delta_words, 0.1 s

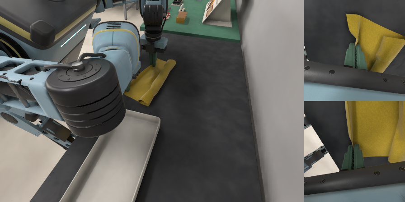R -95 431 494, 0 100 0, 93 0 -37, 2. L 9 432 665, 1 100 -1, 93 -1 -37, 2. Camera 444, 1 71 70, 100 -1 0

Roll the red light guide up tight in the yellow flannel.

R left 1 near 1 tipaway 0 close 2 L left 1 away 1 tipaway 0 close 1
